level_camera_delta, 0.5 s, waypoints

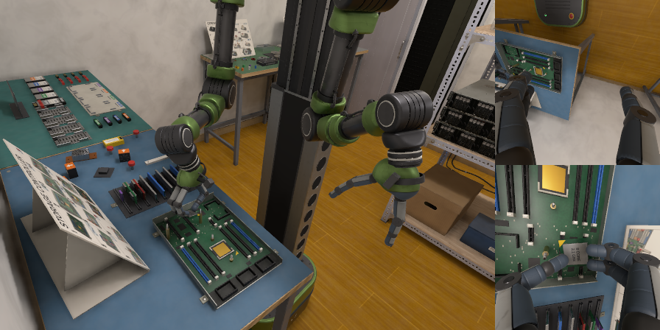R -127 624 644, -5 94 -34, -60 -31 -74, 23, tips 0 -21 129, 12 20 131, -12 20 130. L 286 448 487, -31 95 5, 66 25 -71, 126, tips 0 75 145, 12 -74 147, -12 -74 147. Base. Camera 702, 4 57 82, 100 -7 0

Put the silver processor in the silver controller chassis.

R597525433536522486486t500504498i500498499m500497499 L500500500500500500500 B500500500
